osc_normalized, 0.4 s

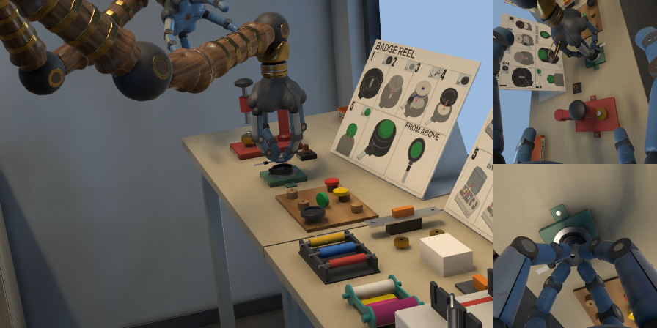R 702 141 66, -1 0 -100, 31 -95 0, 19, tips 0 -21 177, 20 -1 177, 0 18 177, -22 -1 177. L 634 401 296, 30 -78 -56, -93 -38 3, 195, tips 0 110 179, 110 0 179, 0 -110 179, -110 0 179. Camera 138 -1574 621, 26 92 -30, 95 -30 -11

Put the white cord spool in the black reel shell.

[0.002, 0.006, -0.020, -0.005, -0.011, -0.145, 0.84, 0.000, 0.000, 0.000, 0.000, 0.000, 0.000, 0.000, 0.000, 0.000, 0.000, 0.000, 0.000, 0.000, 0.000, 0.000, 0.000, 0.000, 0.000, -1.00, 0.000, 0.000, 0.000, 0.000, 0.000, 0.000, 0.000, 0.000, 0.000, 0.000, 0.000, 0.000]
